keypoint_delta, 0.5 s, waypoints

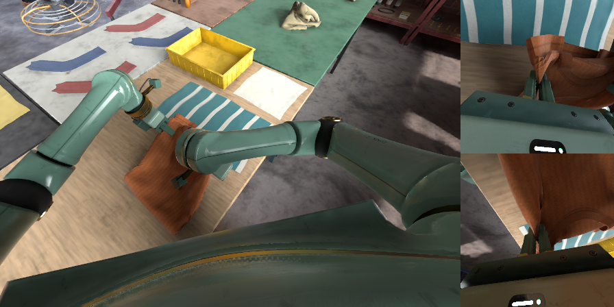R -48 478 230, 3 95 32, -80 -17 57, 7. L -208 481 361, 30 95 11, 75 -16 -64, 8. Base. Camera 1390, 0 87 49, 100 0 0

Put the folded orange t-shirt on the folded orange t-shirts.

R499480503510494512517497506 L497480492502497521508495515 B500500500
